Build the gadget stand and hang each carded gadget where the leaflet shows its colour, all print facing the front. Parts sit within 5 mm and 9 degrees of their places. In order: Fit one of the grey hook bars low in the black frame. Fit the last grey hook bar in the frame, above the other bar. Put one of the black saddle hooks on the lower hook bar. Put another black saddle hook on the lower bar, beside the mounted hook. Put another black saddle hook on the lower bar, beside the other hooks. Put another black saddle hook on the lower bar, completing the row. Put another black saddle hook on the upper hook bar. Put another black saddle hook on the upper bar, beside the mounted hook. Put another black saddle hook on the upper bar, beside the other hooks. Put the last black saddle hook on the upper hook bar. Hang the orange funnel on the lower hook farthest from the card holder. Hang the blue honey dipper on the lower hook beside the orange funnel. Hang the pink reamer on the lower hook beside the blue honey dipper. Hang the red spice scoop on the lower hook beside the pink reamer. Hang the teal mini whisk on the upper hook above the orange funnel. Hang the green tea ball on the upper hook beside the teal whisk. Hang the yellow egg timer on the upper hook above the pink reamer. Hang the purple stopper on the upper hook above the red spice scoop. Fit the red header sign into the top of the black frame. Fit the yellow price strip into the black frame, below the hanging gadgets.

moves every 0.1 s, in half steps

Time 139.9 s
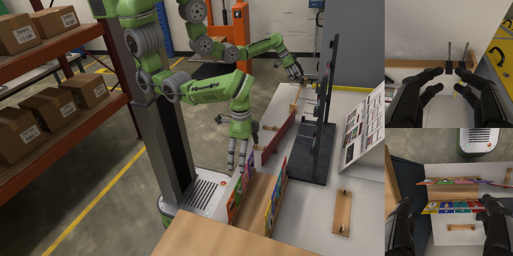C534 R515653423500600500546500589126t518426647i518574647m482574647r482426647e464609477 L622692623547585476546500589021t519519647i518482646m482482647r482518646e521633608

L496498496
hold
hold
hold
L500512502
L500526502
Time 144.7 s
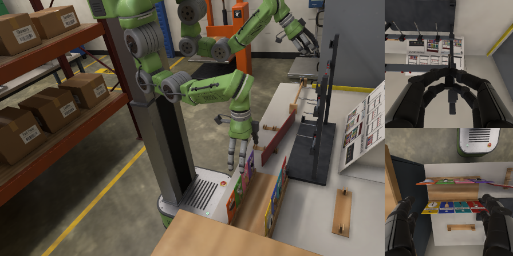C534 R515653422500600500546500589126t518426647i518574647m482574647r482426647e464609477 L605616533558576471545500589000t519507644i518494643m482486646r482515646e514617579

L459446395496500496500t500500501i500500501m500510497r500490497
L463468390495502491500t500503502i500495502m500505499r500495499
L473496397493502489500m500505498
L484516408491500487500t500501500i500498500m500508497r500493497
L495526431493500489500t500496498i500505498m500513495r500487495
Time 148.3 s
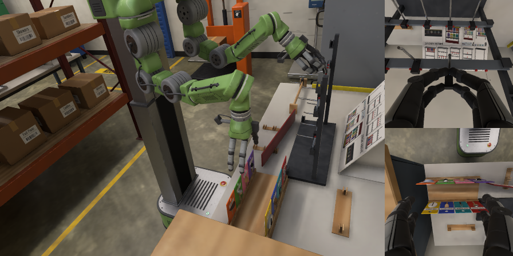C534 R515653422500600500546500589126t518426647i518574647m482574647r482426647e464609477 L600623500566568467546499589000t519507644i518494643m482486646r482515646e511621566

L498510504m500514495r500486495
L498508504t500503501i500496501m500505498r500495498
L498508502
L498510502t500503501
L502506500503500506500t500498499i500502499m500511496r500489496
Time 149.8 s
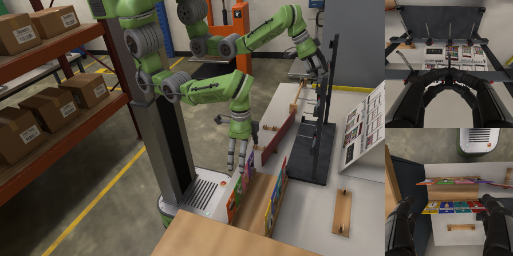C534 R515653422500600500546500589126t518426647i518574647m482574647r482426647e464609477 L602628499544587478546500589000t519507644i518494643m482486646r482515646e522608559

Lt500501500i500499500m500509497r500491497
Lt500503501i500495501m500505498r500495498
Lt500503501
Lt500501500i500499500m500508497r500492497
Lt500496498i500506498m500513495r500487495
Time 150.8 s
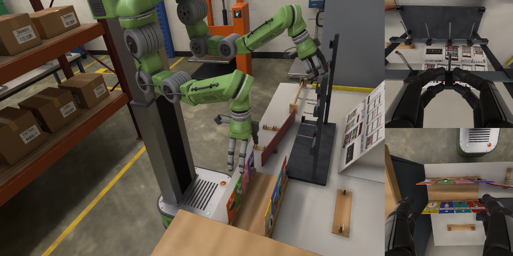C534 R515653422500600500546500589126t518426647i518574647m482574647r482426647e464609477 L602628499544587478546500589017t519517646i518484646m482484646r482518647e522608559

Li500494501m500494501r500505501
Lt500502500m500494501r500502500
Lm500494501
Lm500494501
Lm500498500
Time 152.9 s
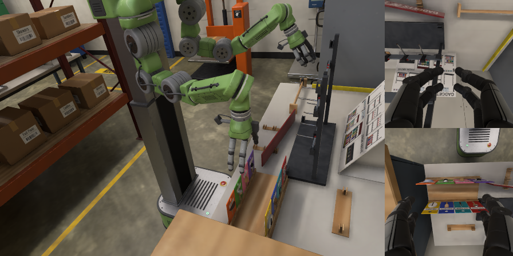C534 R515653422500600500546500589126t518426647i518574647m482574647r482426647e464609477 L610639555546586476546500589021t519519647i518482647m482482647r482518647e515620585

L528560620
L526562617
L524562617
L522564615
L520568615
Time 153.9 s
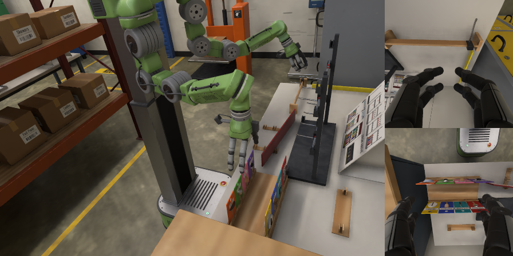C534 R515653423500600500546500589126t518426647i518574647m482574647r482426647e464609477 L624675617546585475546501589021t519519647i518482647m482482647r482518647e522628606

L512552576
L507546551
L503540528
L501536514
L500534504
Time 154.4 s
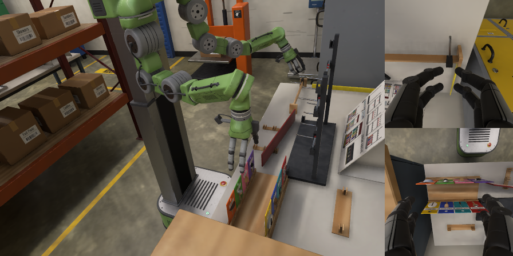C534 R515652423500600500546500589126t518426647i518574647m482574647r482426647e464609477 L626688630547585475546501589021t519519647i518482647m482482647r482518647e527628613

L498528500500500498500
hold
L498502500
hold
hold
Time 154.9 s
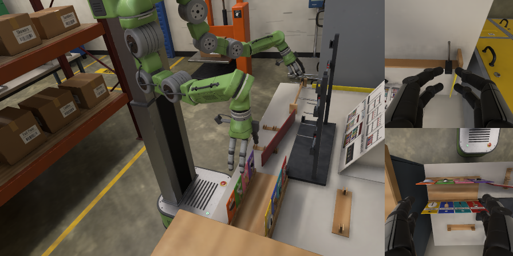C534 R515652423500600500546500589126t518426647i518574647m482574647r482426647e464609477 L626692630547585475546501589021t519519647i518482647m482482647r482518647e527629613

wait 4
L498496498
hold
L496496498
hold
hold
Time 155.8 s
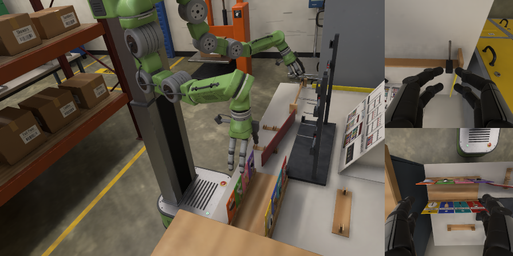C534 R515653423500600500546500589126t518426647i518574647m482574647r482426647e464609477 L626692630547585475546500589021t519519647i518482647m482482647r482518647e527630613

L498516500
L496534500
L496534500
L498526502
L498520500502500500500
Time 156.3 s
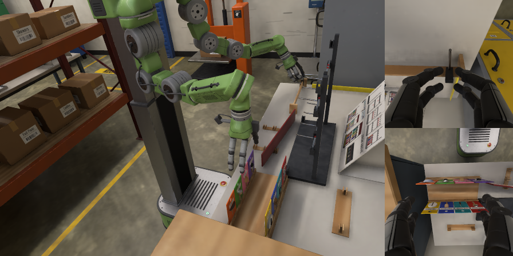C534 R515653423500600500546500589126t518426647i518574647m482574647r482426647e464609477 L626699630547585475546501589021t519519647i518482647m482482647r482518647e528631613

L496516500
hold
L498502500
hold
hold
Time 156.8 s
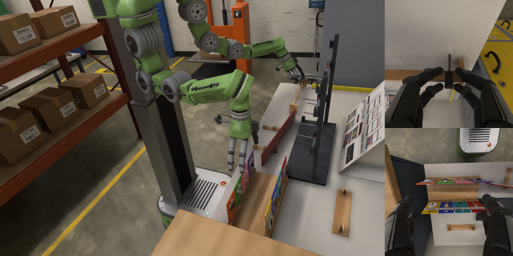C534 R515653423500600500546500589126t518426647i518574647m482574647r482426647e464609477 L626701630547585476546500589021t519519647i518482647m482482647r482518647e528631613

hold
Lt500494500i500505500m500505500r500495500
L496500500
Lt500494500i500505500m500505500r500495500
L498500500t500498499i500501499m500502499r500498499
Lt500496498i500505498m500507497r500493497
Lt500494497i500510496m500512495r500488495
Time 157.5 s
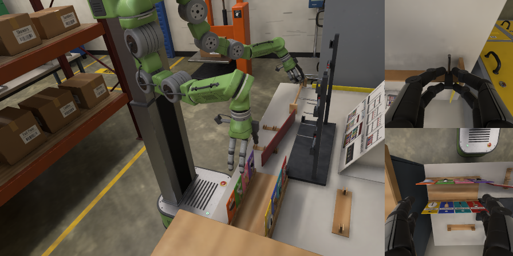C534 R515653423500600500546500589126t518426647i518574647m482574647r482426647e464609477 L626701630547585476546500589009t519512646i518487646m482485647r482515647e528631613

Lt500493497i500511496m500514495r500486495
Lm500514495
L498494500r500487495
L498476500t500503501i500495501m500505498r500496498
L498456500
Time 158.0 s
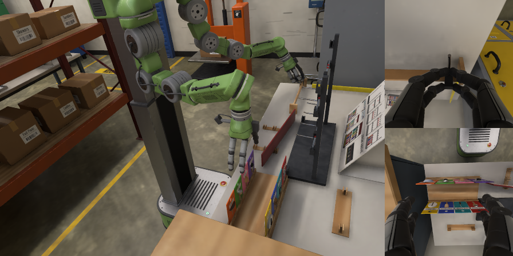C534 R515653423500600500546500589126t518426647i518574647m482574647r482426647e464609477 L626700630547585476546500589000t519508644i518494644m482485646r482515646e528631613

L498444496
L499438490t500498499i500503499m500509496r500490496
L497434470498500498500t500495498i500508497m500513495r500486495
L495428447m500513495
L494420427498500498500
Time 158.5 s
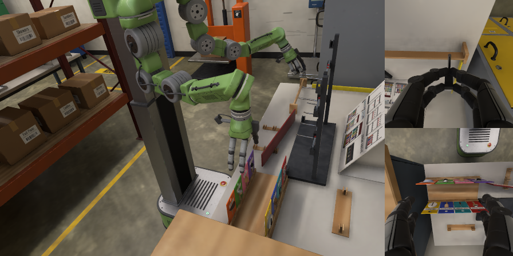C534 R515652423500600500546500589126t518426647i518574647m482574647r482426647e464609477 L626683624548584476545500589000t519507644i518494643m482486646r482515646e524630609

L491412413496500496500t500501500i500500501m500509497r500491497
L490408406496502496500t500503501i500495502m500504499r500496499
L492408407496502496500
L491408409496502496500t500499500i500501499m500509497r500491497
L492408407496502496500t500495498i500507497m500514495r500486495
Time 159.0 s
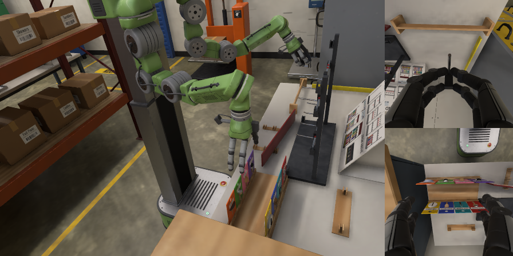C534 R515653423500600500546500589126t518426647i518574647m482574647r482426647e464609477 L623659600552582475545499589003t519509645i518491644m482485646r482515646e518627600

L488410404496502496500
L484414402496500498500
L478418399496500498500t500501500i500499500m500509497r500491497
L473422397496502496500t500503502i500495502m500504499r500496499
L467428396
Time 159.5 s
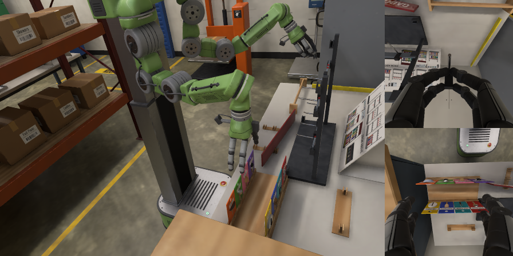C534 R515653423500600500546500589126t518426647i518574647m482574647r482426647e464609477 L619637573555579473545499589000t519508644i518493644m482485647r482515647e516622592

L463434394496502498500t500501501i500499501m500507498r500493498
L459438391496500498500t500496498i500506498m500512495r500488495
L457442393496500498500t500495497i500508496m500514494r500486494
L459444391496502496500i500506497
L463450392497502494500r500487495
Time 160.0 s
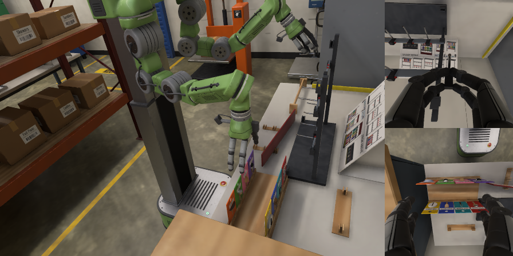C534 R515653423500600500546500589126t518426647i518574647m482574647r482426647e464609477 L608620544557577471545500589000t519507644i518494643m482486646r482515646e513617582

L479464395493500489500t500503501i500495502m500504498r500496498
L496478405490500485500
L506494426492502485500
L514504447493502487500t500498500i500502499m500510497r500490497
L517516470t500495498i500508497m500514495r500486495
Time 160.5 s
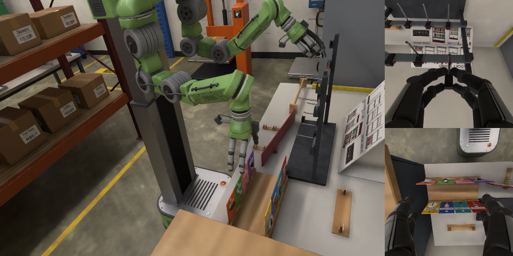C534 R515653422500600500546500589126t518426647i518574647m482574647r482426647e464609477 L607615521565568467545500589003t519510645i518490645m482485646r482515646e513618574

L518518484
L511512495498500498500i500505498r500487495
Lt500501500i500499500m500509497r500491497
Lt500503502i500495502m500504499r500496499
hold
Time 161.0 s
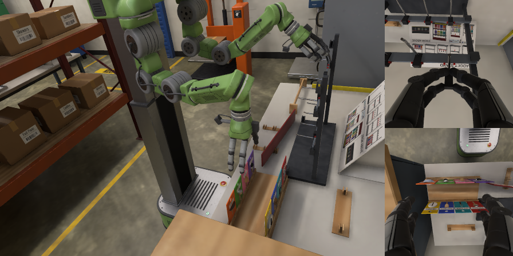C534 R515653422500600500546500589126t518426647i518574647m482574647r482426647e464609477 L610618518566567466545500589000t519508644i518493644m482485646r482515646e514619573

Lt500499500i500501500m500509497r500491497
Lt500495498i500507497m500514495r500486495
hold
hold
Lt500501500i500499500m500509497r500491497
Lt500503501i500496502m500505499r500496499
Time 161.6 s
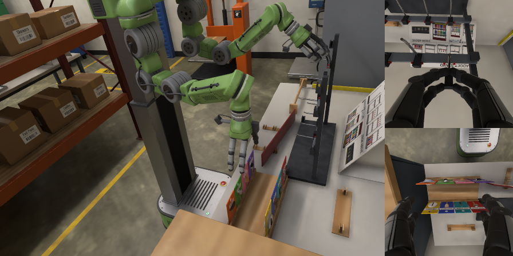C534 R515653422500600500546500589126t518426647i518574647m482574647r482426647e464609477 L610618518566567466545500589000t519507644i518494643m482485647r482515646e514619573

Lt500503501
Lt500499499i500501499m500509496r500491496
Lt500495498i500507497m500514494r500486494
hold
Lr500487495
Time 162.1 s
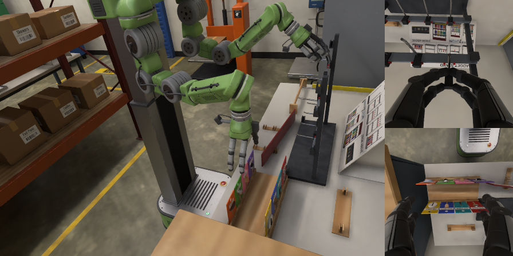C534 R515653422500600500546500589126t518426647i518574647m482574647r482426647e464609477 L610618518566567466545500589000t519507644i518494643m482485646r482515646e514619573

L498500504t500501500i500499500m500509497r500491497
Lt500504501i500495501m500505498r500496498
Lt500503501
L500498502t500501501i500499501m500507498r500493498
Lt500496498i500506498m500512495r500488495
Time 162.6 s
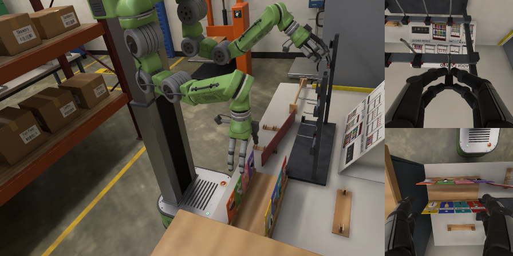C534 R515653422500600500546500589126t518426647i518574647m482574647r482426647e464609477 L610618518566567466545500589003t519510645i518491644m482485647r482515646e514619574

Lt500495498i500508497m500513495r500486495
L498500502
L498504502m500513495
L498508504t500503501i500495502m500504498r500496499
L498508504500500502500
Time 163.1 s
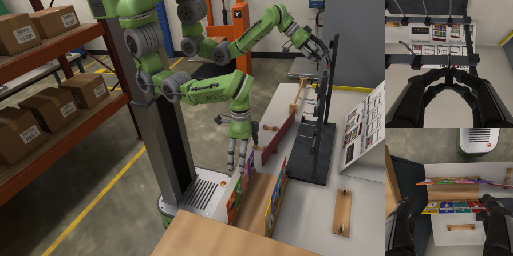C534 R515653422500600500546500589126t518426647i518574647m482574647r482426647e464609477 L610620519566567466545500589000t519509644i518493644m482485646r482515646e514620574

L498508504
L498510502t500498500i500503499m500510497r500490497
L498510502t500495498i500508497m500514495r500486495
L498510504
L496510504500500502500r500487495
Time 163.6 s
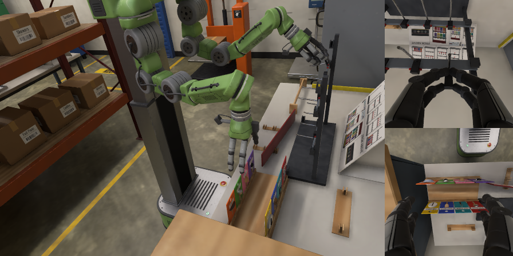C534 R515653422500600500546500589126t518426647i518574647m482574647r482426647e464609477 L610623519565568466545501589000t519507644i518494643m482485646r482514646e513621574

L496510504t500502501i500497501m500506498r500494498
L498510502t500503502i500495502m500505499r500496499
L500510502t500503501
L502508500504500504500t500499500i500501500m500509497r500492497
L506502499507500511500t500495497i500507496m500514494r500487494
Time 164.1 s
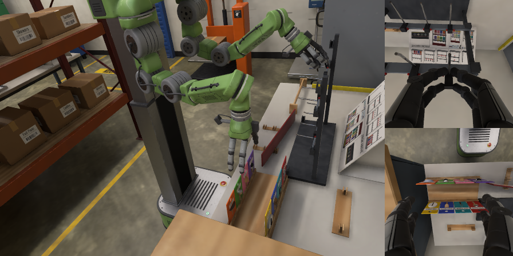C534 R515653423500600500546500589126t518426647i518574647m482574647r482426647e464609477 L610626519563570468545500589002t519509645i518491645m482485647r482515647e513621574

L508498497510500519500r500486494
L508500497513500528500
L508502497513500528500t500502501i500498501m500507498r500493498
L506502499512500523500t500504502i500495503m500504499r500496499
L502506500508500519500i500496502
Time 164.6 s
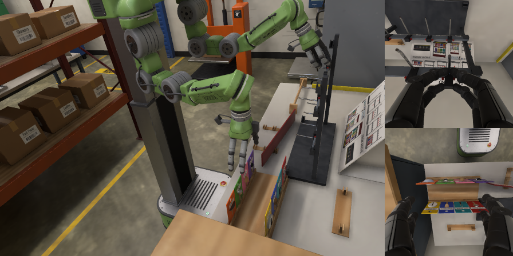C534 R515653422500600500545500589126t518426647i518574647m482574647r482426647e464609477 L612627518546586476545500589002t519510645i518491644m482485647r482515647e524610568

L500506502505500511500t500499499i500502499m500510496r500491496
L498506502504500504500t500494497i500507496m500514494r500486494
L498504502i500507497
Lt500497499m500513495r500487495
Lt500502502i500498502m500507498r500493498
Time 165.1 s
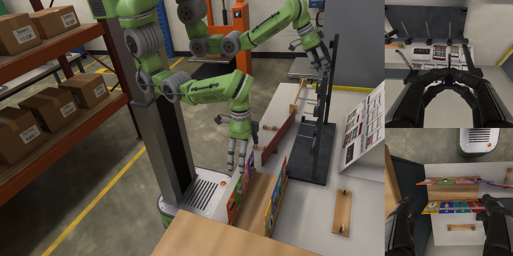C534 R515653422500600500546500589126t518426647i518574647m482574647r482426647e464609477 L612628518543588478545500589000t519507644i518494643m482486646r482515646e526607567

Lt500504502i500495502m500504499r500496499
Lt500503501i500496501m500505498r500495498
Lt500498499i500503499m500510496r500490496
Lt500494498i500507497m500514495r500486495
Lt500495498i500507497
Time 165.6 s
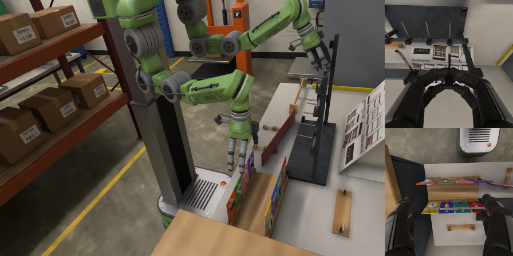C534 R515653422500600500546500589126t518426647i518574647m482574647r482426647e464609477 L612628518543588478545500589000t519507644i518494643m482485646r482515646e526608567

Lt500500499i500502499m500510496r500490496
Lt500507501i500494502m500502499r500498499
Lt500512502i500487503m500496500r500504500
Lt500511502i500487503m500495500r500505500
Lm500494501r500505501
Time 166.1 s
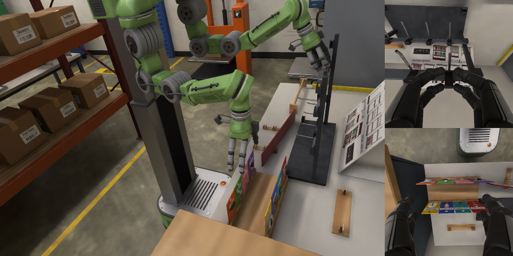C534 R515653422500600500546500589126t518426647i518574647m482574647r482426647e464609477 L612628518543588478545500589019t519519646i518483646m482483646r482518646e526608567

hold
L498500502m500494501
Lm500495501
Lm500499500
Lm500502500
hold
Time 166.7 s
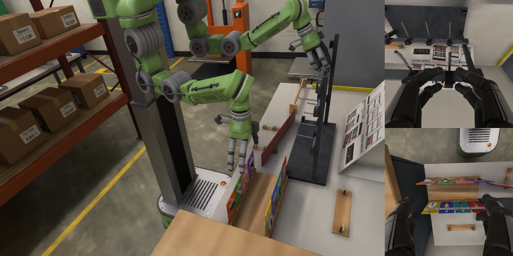C534 R515653422500600500546500589126t518426647i518574647m482574647r482426647e464609477 L612629518543588478545500589023t519520646i518481646m482479647r482520647e526608567

L498496504496500496500
L498494504493500491500
L498496504495500491500
L498498502
hold
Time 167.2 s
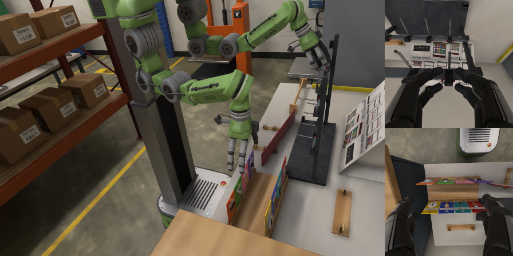C534 R515653423500600500546500589126t518426647i518574647m482574647r482426647e464609477 L612628518547585475545501589023t519520646i518481646m482480647r482520647e524610568

hold
Lt500499500i500501500m500502500r500498500
L498502502t500496500i500504500m500505500r500494500
hold
Lt500496500i500504500m500505500r500494499
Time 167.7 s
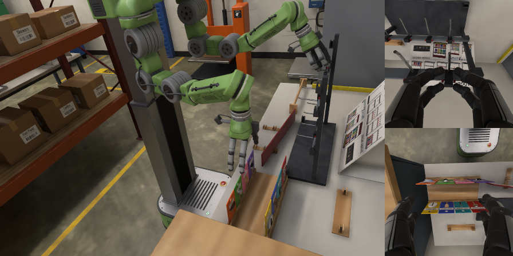C534 R515653422500600500546500589126t518426647i518574647m482574647r482426647e464609477 L612628518547585475545501589016t519516646i518484646m482483647r482516647e524610568

Lt500496501i500504501m500501500r500495500
Lt500496500i500504500m500500499r500499499
Lt500501500i500501500m500503499r500497499
Lt500498499i500505498m500508498r500492497
Lt500495497i500509496m500513496r500487495
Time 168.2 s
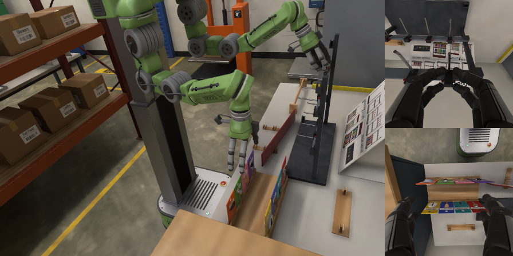C534 R515653422500600500546500589126t518426647i518574647m482574647r482426647e464609477 L612628518547585475545501589008t519513646i518489646m482483647r482516647e524610568

Lt500492497i500511495m500516494r500484494
hold
L496500502i500504498
Lt500502500i500498500m500508497r500490496
L496500502502502500500t500504501i500495502m500504499r500494498
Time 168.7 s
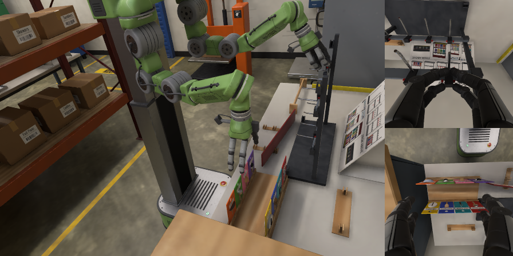C534 R515653423500600500546500589126t518426647i518574647m482574647r482426647e464609477 L612628518547585476545500589000t519509644i518494643m482486646r482515647e523611569

hold
L498500500500500500500t500499500i500501500m500510497r500488496
Lt500495498i500507497m500513495r500484494
hold
Lt500499500i500502499m500510496r500487495
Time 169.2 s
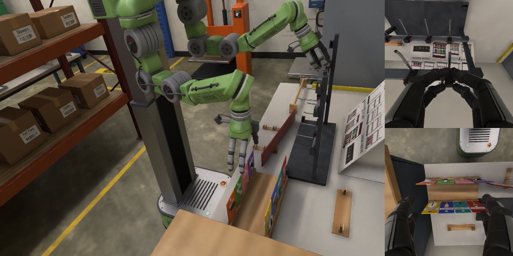C534 R515653423500600500546500589126t518426647i518574647m482574647r482426647e464609477 L612628518547585476545500589000t519508644i518495643m482486646r482516647e523610568

Lt500505502i500493502m500502499r500495498
Lt500510502i500487503m500495500r500502499
Lt500510502i500486503m500494500r500504499
Lt500507501m500494500r500504499
Li500495501m500494501r500503500
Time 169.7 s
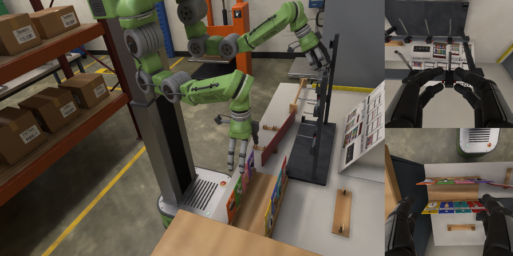C534 R515653422500600500546500589126t518426647i518574647m482574647r482426647e464609477 L612629517547585476546500589022t519519646i518481646m482481646r482519646e523611568

Lm500497501
L500496504m500500501
Lm500501500
hold
hold
L487480507
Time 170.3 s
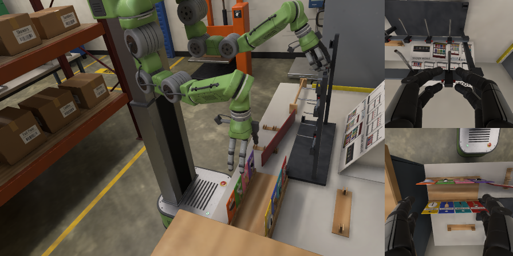C534 R515653422500600500546500589126t518426647i518574647m482574647r482426647e464609477 L612628518547585476546500589023t519520646i518480646m482480647r482520646e523610568

L477466512
L474490515498500498500
L476534514497500494500
L481580512495500491500
L483610510495500489500
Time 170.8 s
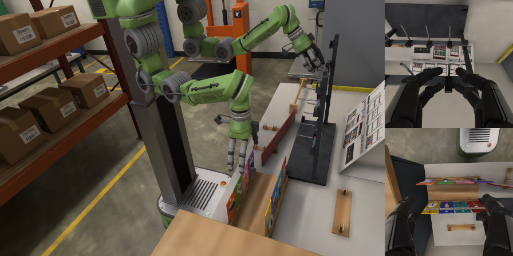C534 R515653422500600500546500589126t518426647i518574647m482574647r482426647e464609477 L606633520550582474546500589023t519520646i518480646m482480647r482520646e516617573

L487618511495500489500
L487608509495500489500
L493586505495498491500
L502566500497498494500
L509548495498500496500
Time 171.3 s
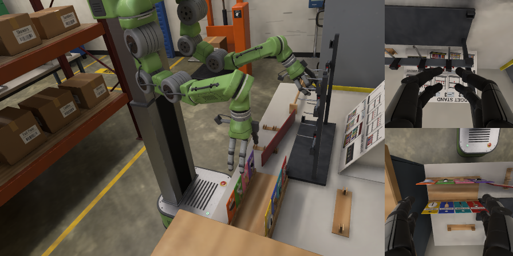C534 R515653423500600500546500589126t518426647i518574647m482574647r482426647e464609477 L605659522557577471545500589023t519520646i518480646m482480647r482520646e506630579

L513538493
L517530492
L517524492
L510514497
hold
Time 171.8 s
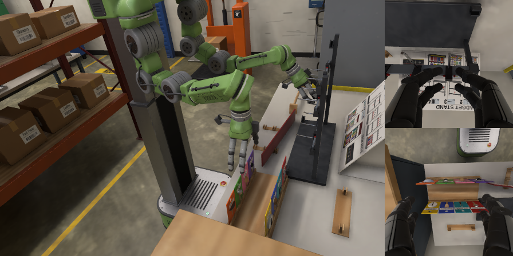C534 R515653422500600500546500589126t518426647i518574647m482574647r482426647e464609477 L609667519557577471545500589023t519520646i518480646m482480647r482520646e508632577

hold
hold
hold
hold
L502504498
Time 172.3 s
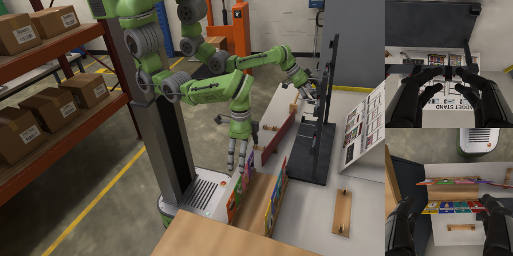C534 R515653422500600500546500589126t518426647i518574647m482574647r482426647e464609477 L609667519557577471545500589023t519520646i518480646m482480647r482520646e508632577

L506508497498500500500
L508510497
L508510497
L506510497
L506508497
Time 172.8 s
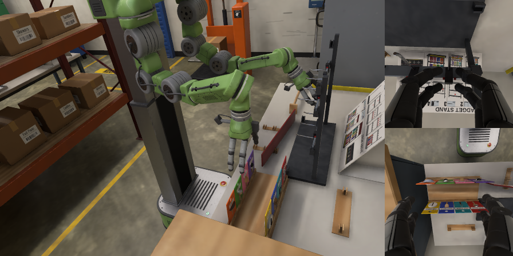C534 R515653422500600500546500589126t518426647i518574647m482574647r482426647e464609477 L611670518557577471545501589023t519520646i518480646m482480647r482520646e510632576

L504504498
hold
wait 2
L498500502t500496500i500504500m500505500r500496500
L498502502
L498502502t500496500i500504500m500505500r500496500
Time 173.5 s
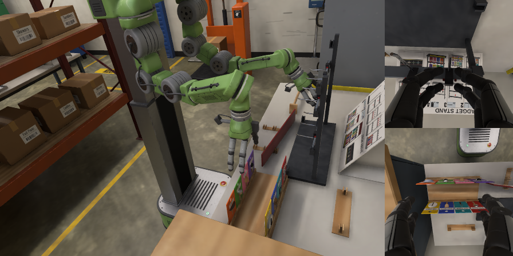C534 R515653422500600500546500589126t518426647i518574647m482574647r482426647e464609477 L612671518557576470545501589018t519517646i518483646m482483647r482518646e510632576

Lt500496500i500504500m500505500r500496500
Lt500496500i500504500m500505500r500496500
Lt500496500i500504500m500501500r500501500
Lt500499499i500503499m500505498r500496498
Lt500496498i500507497m500510495r500491496
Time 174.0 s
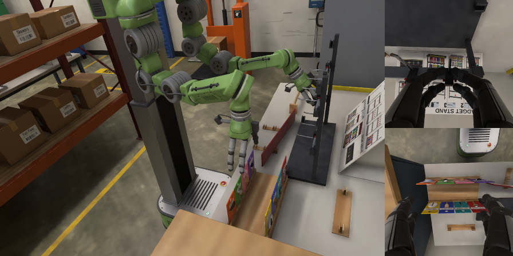C534 R515653422500600500546500589126t518426647i518574647m482574647r482426647e464609477 L612671518557576470545501589008t519512646i518488646m482486647r482517647e510632576

L500500502t500494497i500510495m500514494r500486495
hold
L498500502500500498500
L496500500t500502500i500498501m500508497r500493498
L496500500t500504501i500495502m500504498r500496499
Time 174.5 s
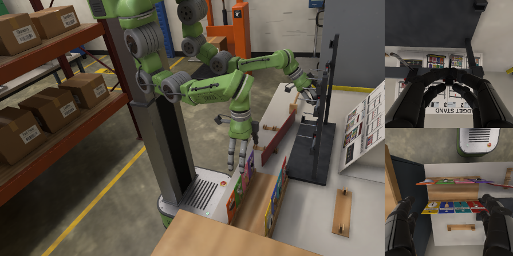C534 R515653422500600500546500589126t518426647i518574647m482574647r482426647e464609477 L612671518558576471545500589000t519508644i518494643m482487646r482515646e510632576

Lm500504499
Lt500499500i500501500m500509497r500490497
Lt500495498i500507497m500513495r500487495
Li500507497
Lr500487495
